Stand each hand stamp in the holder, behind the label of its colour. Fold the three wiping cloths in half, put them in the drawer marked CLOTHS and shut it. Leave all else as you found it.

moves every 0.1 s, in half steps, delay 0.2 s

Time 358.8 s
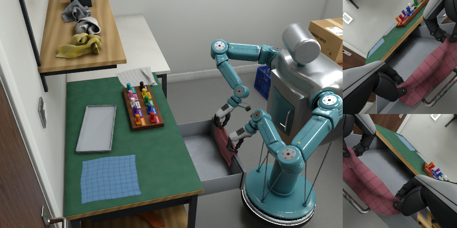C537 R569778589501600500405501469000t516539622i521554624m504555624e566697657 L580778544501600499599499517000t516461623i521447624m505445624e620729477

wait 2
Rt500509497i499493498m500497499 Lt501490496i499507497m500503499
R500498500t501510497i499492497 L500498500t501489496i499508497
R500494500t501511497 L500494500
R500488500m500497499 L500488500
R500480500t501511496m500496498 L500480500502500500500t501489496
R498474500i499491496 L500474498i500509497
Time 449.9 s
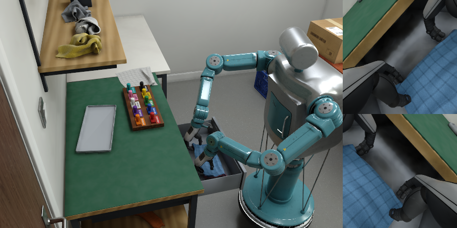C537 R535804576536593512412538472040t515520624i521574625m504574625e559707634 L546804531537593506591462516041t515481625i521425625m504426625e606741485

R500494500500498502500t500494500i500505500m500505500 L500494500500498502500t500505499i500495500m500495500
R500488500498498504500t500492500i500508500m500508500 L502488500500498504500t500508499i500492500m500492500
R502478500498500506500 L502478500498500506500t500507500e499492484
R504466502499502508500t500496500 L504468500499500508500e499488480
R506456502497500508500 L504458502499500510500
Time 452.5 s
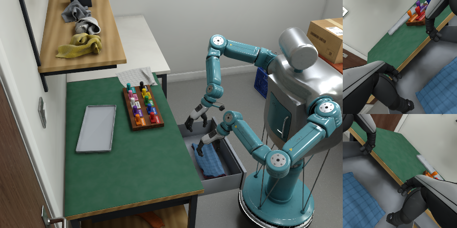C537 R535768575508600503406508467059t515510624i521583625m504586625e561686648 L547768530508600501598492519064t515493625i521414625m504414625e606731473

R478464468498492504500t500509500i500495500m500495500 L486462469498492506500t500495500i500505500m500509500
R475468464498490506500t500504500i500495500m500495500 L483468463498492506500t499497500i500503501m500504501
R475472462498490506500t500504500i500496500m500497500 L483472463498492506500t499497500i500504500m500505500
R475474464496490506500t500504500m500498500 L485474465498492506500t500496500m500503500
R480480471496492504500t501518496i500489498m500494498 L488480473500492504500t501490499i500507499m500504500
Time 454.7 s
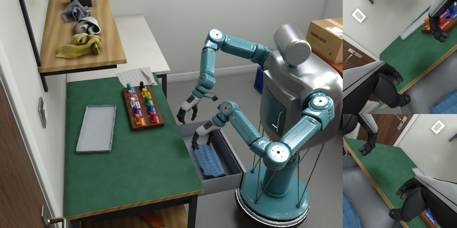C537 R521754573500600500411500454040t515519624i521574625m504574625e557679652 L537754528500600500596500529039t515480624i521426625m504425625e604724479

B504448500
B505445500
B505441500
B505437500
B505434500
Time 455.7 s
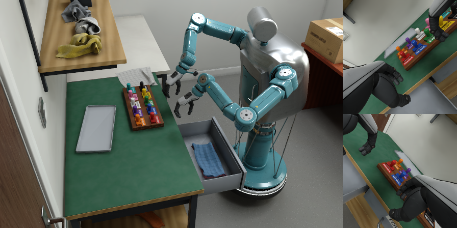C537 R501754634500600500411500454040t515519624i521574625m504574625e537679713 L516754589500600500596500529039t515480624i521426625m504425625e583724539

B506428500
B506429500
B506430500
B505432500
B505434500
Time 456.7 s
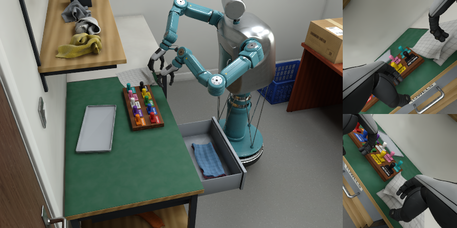C537 R476754706501600499411500454040t515519624i521574625m504574625e512679785 L492754661500600500596500529039t515480624i521426625m504425625e559724611

B504457500
B503461500
B503466500
B502472500
B502478500
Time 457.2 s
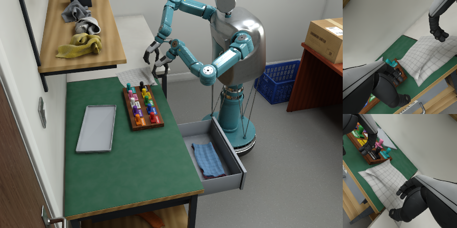C537 R468754731500600499411500454040t515519624i521574625m504574625e504679810 L483754685500600500596500529039t515480624i521426625m504425625e550724636

B501484500
B501490500
hold
hold
hold
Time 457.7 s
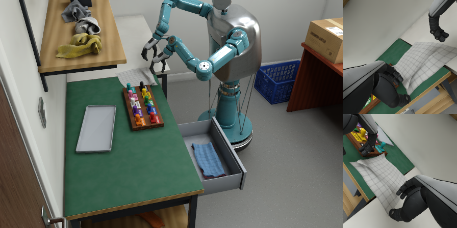C537 R464754741501600499411500454040t515519624i521574625m504574625e500679820 L480754696500600500596500529039t515480624i521426625m504425625e547724646

hold
hold
Rt500502500i500499500 Lt500498500
R496500498t501508499i500496500m500498500 L498502498t501493499i500503500m500501500
R488504497t500502500i500498500 L490504497t500498500i500502500m500502500
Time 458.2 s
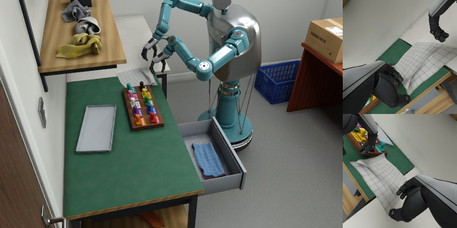C537 R464754741500600500411500454040t515519624i521574625m504574625e500679820 L480754696500600500596500529039t515480624i521426625m504425625e547724646

R479508493t500506499i500496499m500497499 L484506495500498500500t500496500i500503500m500501500
R467510488500498500500t500498500i500501500m500499500 L473508494500496500500t500502500i500501500m500502500
R457512485i500501500 L465512491500496500500t500502500i500499500
R451514484500498502500 L461514489500494502500i500499500
R449516484500498502500 L459516487498494502500
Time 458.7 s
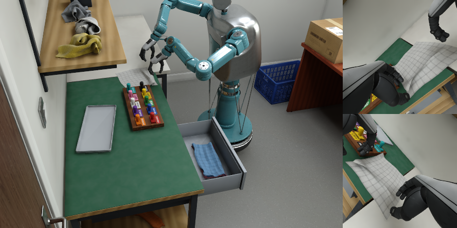C537 R460755740501600500411500454031t515525624i521570625m504571625e499681818 L476755695500600500595500530033t515476624i521429625m504427625e546724648

R449516484498496502500 L459516489498496502500
R451516484 L461516489500496502500
R455516485500498502500 L465518491500496502500
R459520487500498502500 L467520490500496500500
R463522489 L471522490500496500500
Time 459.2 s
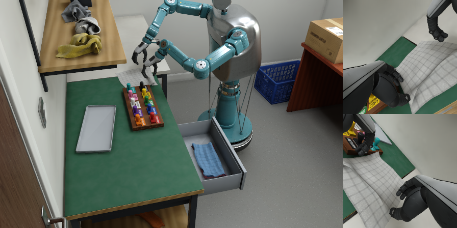C537 R447759735500600499412500452035t515522624i521572625m504572625e498687810 L466759692499600500594501535035t515478624i521428625m504428625e543725652

R469524488 L473522492
R475522490500498500500 L479524493
R479522493 L483524493
R486522495 L490522495
R492520497498500502500 L494518496500498502500
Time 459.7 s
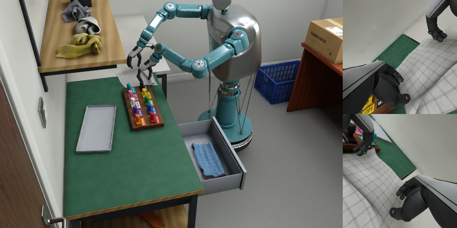C537 R438765732500600500413499450035t515522624i521572625m504572625e497694803 L458765690499600500593501537035t515478624i521428625m504428625e541726656

R496514498 L496516498
R500512498 L498512500
R500508498
L500502500
hold
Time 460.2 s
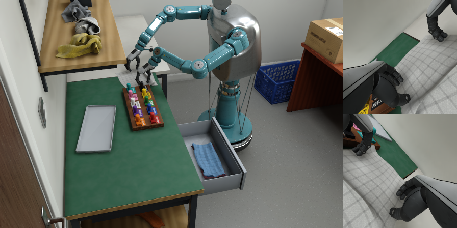C537 R436769731499600499413498450035t515522624i521572625m504572625e497698801 L456769689499600500593501538035t515478624i521428625m504428625e541728657

hold
R500502500 L500502500
R500506500 L500506500
R500510500 L500510500
R500510500 L500512500
R500512500 L500512500
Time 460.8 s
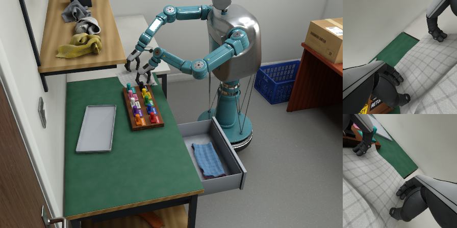C537 R436771731499600499413498450035t515522624i521572625m504572625e497699800 L456771689499600500593501538035t515478624i521428625m504428625e541728657

R500514500 L500514498
R500516500 L500516498
R500516500502500500500t500500501 L500516498498502498500
hold
Rt500499501 L500514498t500500501
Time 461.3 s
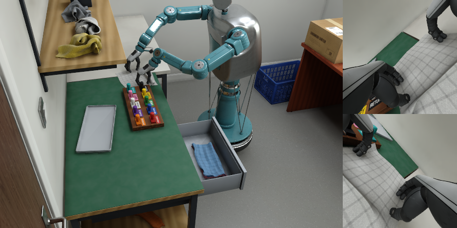C537 R436771731499600499413498450035t515522624i521572625m504572625e497700800 L456771689498600500593501538035t515478624i521428625m504428625e541728657

R498516500
R498514500t501499501 L500512498
Rt501499501
R498512502
Lt500501500
L500510498
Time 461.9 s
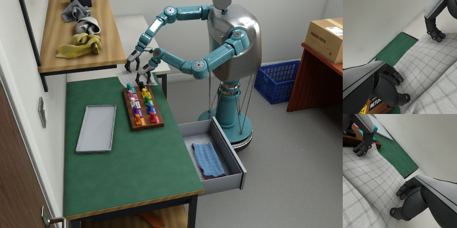C537 R436771731499600500413499450035t514522625i521572625m504572625e497700799 L456771689499600500593501537035t515478625i521428625m504428625e541728658

Rt501498500
R500512502
Rt502498500
R500510500
hold
R500510500 L502510498
hold
Lt500501501
R500510500500498498500
R500512500 L500512498t500502501
R500512500502500498500 L500512496500500498500
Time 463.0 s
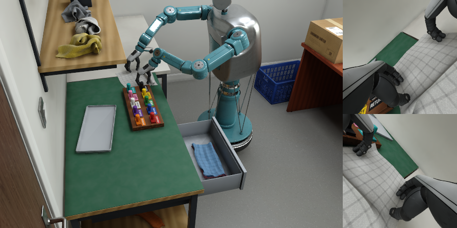C537 R436771731498600500413498450035t515522624i521572625m504572625e497700800 L457771689499600499593501537035t515478624i521428625m504428625e541728657

hold
R500512500502500498500 L500512498500500498500t500502500
hold
Rm500501500
hold
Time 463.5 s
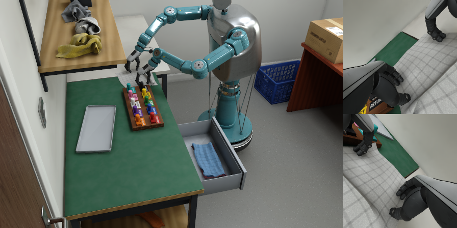C537 R436771731500600500414500450035t515522624i521572625m504571625e497700799 L456771689500600500593500537035t516478625i521428625m504428625e541728658

hold
Rm500501501
Ri500500501 Lt499502500
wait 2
Ri500501500
Rt500505500i500494500m500495500 Lt500496500i500505500m500504500
Rt499505500
Rt499506500i500494500m500495500 Lt500495500m500504500
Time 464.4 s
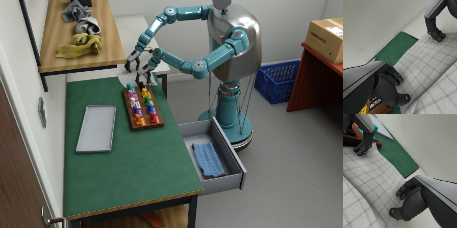C537 R435771731500600500414500450035t516521625i521571626m504571625e497700799 L456771689500600500593500537035t515478624i521428625m504428625e541728658

Rt499505500i500493500m500495500 Lt500494500i500501500m500505500
Rt500505500i500494500m500495500 Lt500499500
Rt500505500i500493500m500495500 Lm500505500
Rt500505500i500493500m500495500 Lm500505500
Rt500506500i500493500m500495500 L500510498m500505500
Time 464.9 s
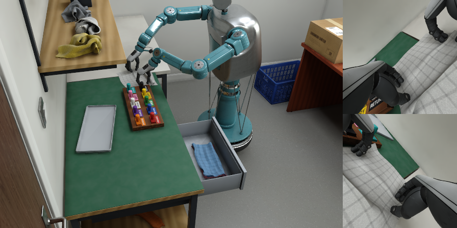C537 R436771731500600500414500450020t515528625i521562626m504564625e497700799 L457771689500600500593500537030t515477625i521429626m504435625e541728658

R500512502t500506500i500493500m500495500 Lm500505500
Rt500506500i500493499m500495500 Lm500505500
Rt500506500i500493499m500495500 Lm500505500
Rt500507499i500494498m500495500 Lm500505500
Rt500503499m500495500 Lm500505500
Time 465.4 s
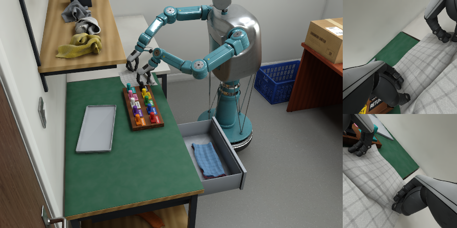C537 R436771731500600500414500450005t515534625i521553626m504556625e497700799 L456771689500600500593500537027t515477625i521430626m504442625e541728658

Rm500494500 L500512498m500505500
Rt500504499i500499500m500496500 Lm500505500
R500510502t501509498i499497499m500499499
R500512502t501513497i499495498m500499498 L502510498t500493499i500504499m500502499
Rt501515496i499493497m500498498 Lt500489498i500507499m500503498
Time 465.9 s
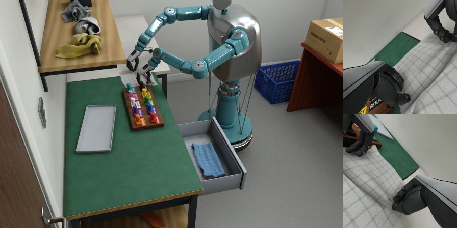C537 R435771731500600500414500450000t515535625i522550625m504549626e497700799 L456771689500600500593500537024t515478625i521430626m504448626e541728658

L504512498t501488498i500508499
Lm500503499
R500510502 Lt500494499i500506499m500503500
Lt500496499
R500512502 L502512500i500506498m500503499
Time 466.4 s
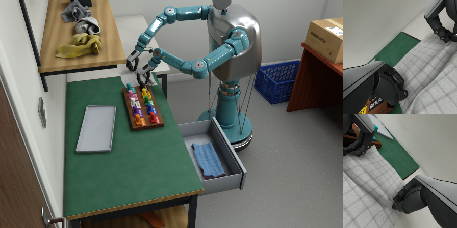C537 R436771731500600500414500450000t515537625i521550626m504550625e497700799 L456771689499600500593501537009t516466623i521434625m504452624e541728657

Lt500497499i500507498
hold
Lt500498500
hold
L504512500i499506499m501501500
R500510502 Lm501502500
Lt500498500
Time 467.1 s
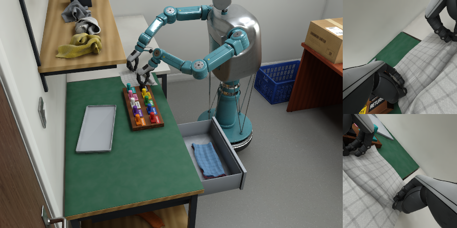C537 R436771731500600500414500450000t515537625i521551626m504550625e497700799 L456771688499600499593501537002t516462622i522436625m504455624e541728658

Li500507499
R500512502
L504514500t500498499
Lt499497499i499507498
L504514502
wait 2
L504512500t500499500
hold
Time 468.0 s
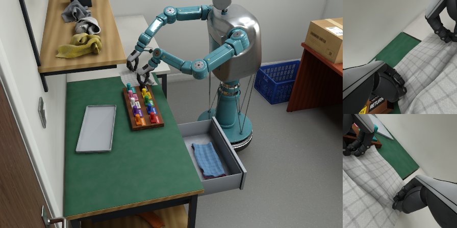C537 R436771731500600500414500450000t515537625i521551626m504550625e497700799 L456771689499600500593501537000t517460622i521438625m505456624e541728658

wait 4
R500510502 L504510500
R500508502 L504508500
R500504502 L504506500i500507499
R500502502 L504502500
R500500502 L504500500502498496500
R500496502 L502496500t499498500
R500494502 L500492500t499498499i500502499
R500494500 L500492500t498504502i500499501m499498501
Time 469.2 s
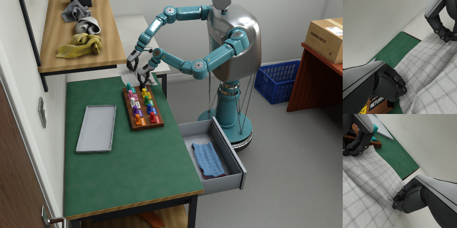C537 R436771731500600501414501450000t515538625i521551626m504550625e497700799 L457771689501600500593500537000t517459622i521443624m505456624e541728657

Lt498501502i500501501
hold
R500500500 L500500500t499501501i500501501m500494501
Lt499507500i500494500m499485500
Lt499513500i500488500m499482500
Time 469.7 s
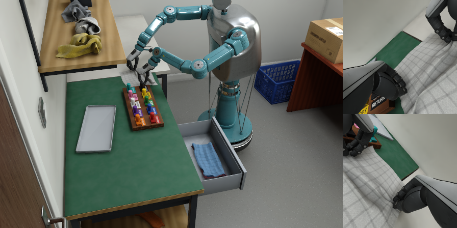C537 R436770731501600501414501450000t514539625i521551626m504549625e497699799 L457770689501600500593499538000t516460624i521445625m504454625e541728657

Lt500514500i500487500m500482500
hold
Lt500505500
hold
hold
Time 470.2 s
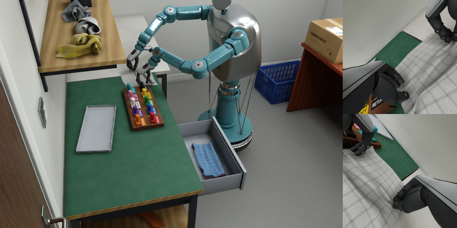C537 R436770731501600501414501450000t514539625i521551626m504549625e497699799 L457770689501600500593499538027t515474625i521432626m504432625e541728657

hold
R500500500 L500500500
R500498500 L500498500
R500496500 L500496500
R500494500 L500494500
R500494500 L500494500
R500494500 L500494500
